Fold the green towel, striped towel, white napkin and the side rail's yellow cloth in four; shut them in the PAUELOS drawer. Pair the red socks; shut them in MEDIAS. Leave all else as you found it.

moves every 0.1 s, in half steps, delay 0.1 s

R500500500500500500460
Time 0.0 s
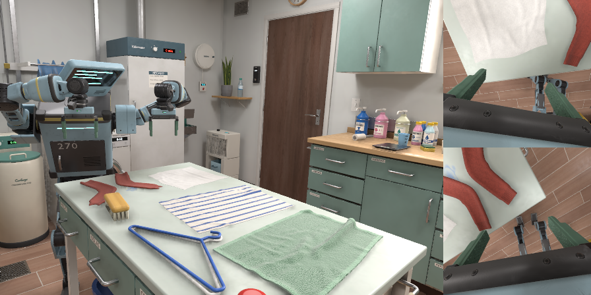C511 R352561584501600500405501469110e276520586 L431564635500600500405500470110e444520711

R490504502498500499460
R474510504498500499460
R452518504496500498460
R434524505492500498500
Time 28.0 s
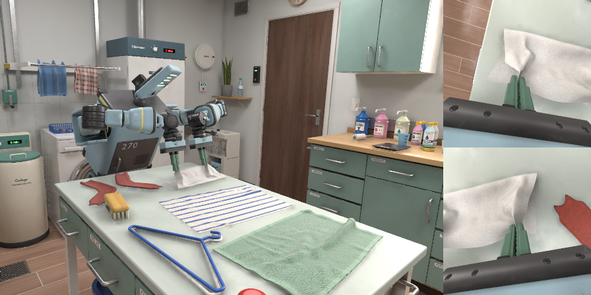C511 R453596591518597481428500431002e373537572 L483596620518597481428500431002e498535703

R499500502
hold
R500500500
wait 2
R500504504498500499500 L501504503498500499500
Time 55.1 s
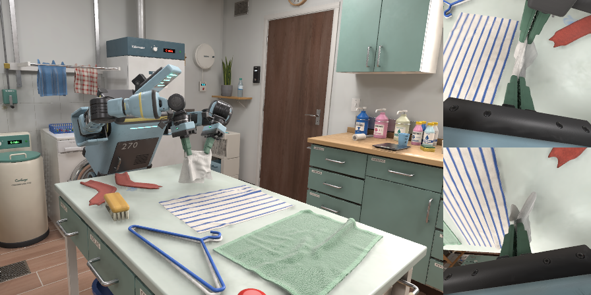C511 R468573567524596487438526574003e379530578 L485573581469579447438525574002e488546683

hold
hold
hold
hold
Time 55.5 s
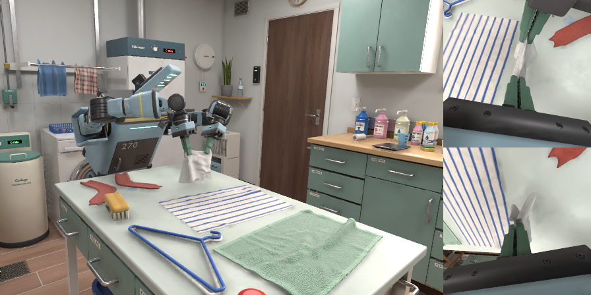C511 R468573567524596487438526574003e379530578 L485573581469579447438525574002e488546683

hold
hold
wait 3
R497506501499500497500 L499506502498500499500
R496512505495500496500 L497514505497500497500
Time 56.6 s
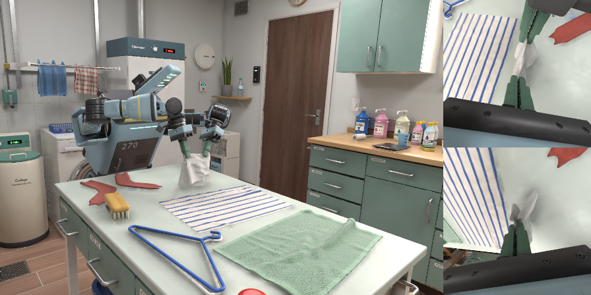C511 R466578570529594482439532573003e374531575 L483578584472578444439531573002e493549690

R486524516494500495500 L487522518494500495500e522506530
R486524516494500495500 L487522518492500494500
R486522516494500495500 L485522517492500494500
R485520517494500495500 L485522517494500495500
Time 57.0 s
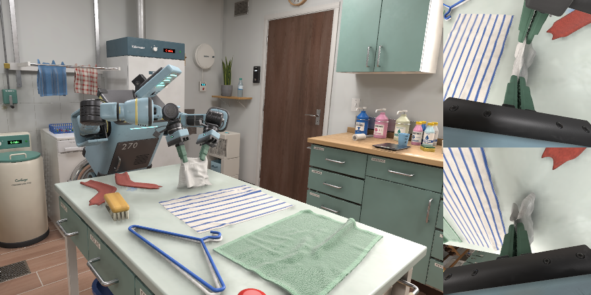C511 R463583573533592478441538571003e370532572 L480583587476576439441538571002e498551696

R485522517494500495500 L487522518494500495500
R484522517494500495500 L487520518494500495500
R484520517494500495500 L485520517495500496500
R483520518495500496500 L487520518496500494500
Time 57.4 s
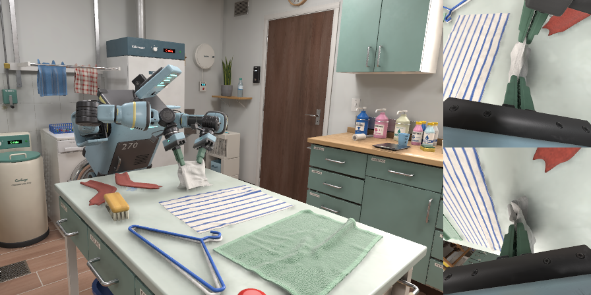C511 R460587577537589473443544569003e366533571 L476587591478574436442543569002e500554702

R483520518495502497500 L486520520494502493500
R485520517495502497500 L486520520494502495500
R485520519494500495500e492496498 L486520520495500496500
R483520518494500495500 L486520520495500496500e508500521
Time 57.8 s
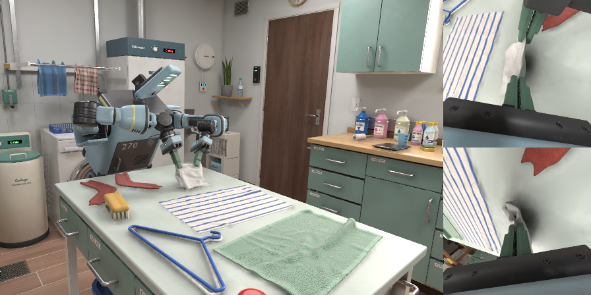C511 R456592581539587469445549567003e365533570 L473592595481572433444548567002e502555706

R483518518495500496500 L485518519495500496500
R483518518495500496500 L486518520494500495500
R483520518493500497500 L485520519494500495500
R483518518493500497500 L486518520495500496500
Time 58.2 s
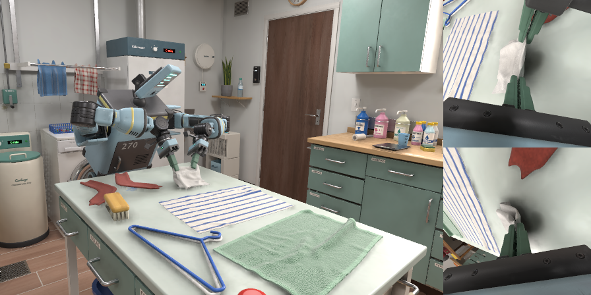C511 R453596586542584466446554565003e364534569 L469596599483569430446553565002e504557710

R483518518495500496500 L486518520495500496500
R483518518495500496500 L485518519494500495500
R483518518495500497500 L484518521494498495500
R482516520493500497500 L485516522495498496500
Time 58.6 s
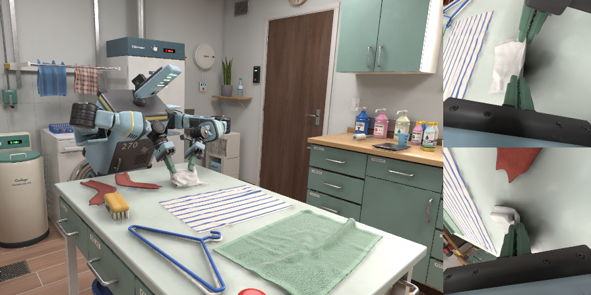C511 R449599590545581463448558563003e363536569 L466599604486567427448558563002e505560714

R482516520494500495500 L485516522496500494500
R482518520495500496500 L485518522496500494500
R483518518495500496500 L486516520495500496500
R483516518495500497500 L486516520495500496500
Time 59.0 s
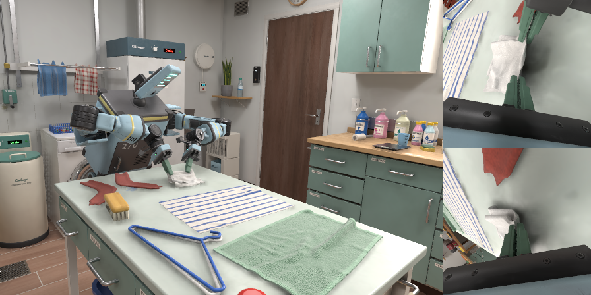C511 R446602594548578460450562561003e364537569 L462602608488565425449561561002e505562716

R484512515495500497500 L488512516495500496500
R489508510 L492510512
R493506506
L501502503
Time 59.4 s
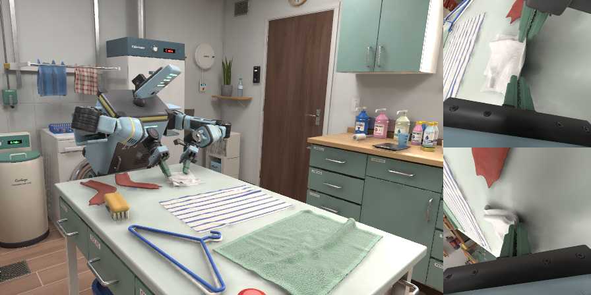C511 R443605597549576458451564559003e365539569 L460605611489563423451564559002e506566719

hold
hold
hold
R502498496500502500519 L505500498501500498520
R503496495 L506498496
